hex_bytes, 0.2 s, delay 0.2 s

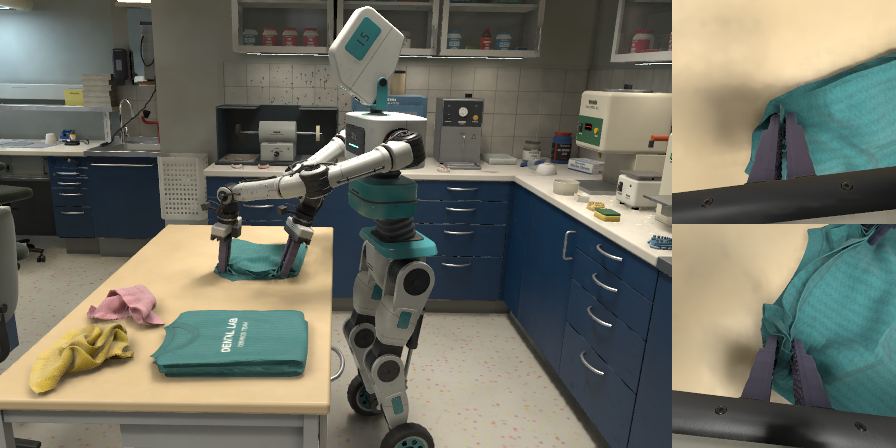R -160 620 1696, -34 94 -8, -40 -7 92, 19. L -359 622 1716, -13 99 10, 26 -7 96, 6. Base. Camera 1442, 0 26 97, 100 -2 0

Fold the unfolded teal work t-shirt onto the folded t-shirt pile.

7FD81F80C8067EF7FDF57800800800800800800F38800800800
